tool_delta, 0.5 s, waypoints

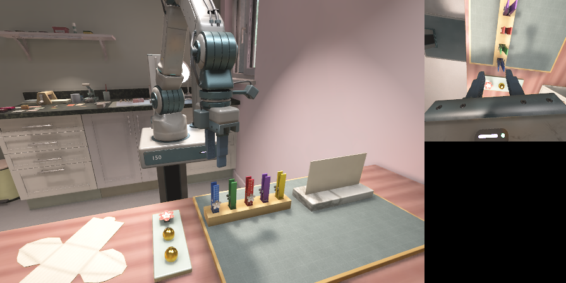R 6 192 432, 0 100 0, 48 0 -88, 40. Base. Camera 363, 0 33 94, 100 1 0

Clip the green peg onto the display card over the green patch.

R536521524500500523500 B500500500
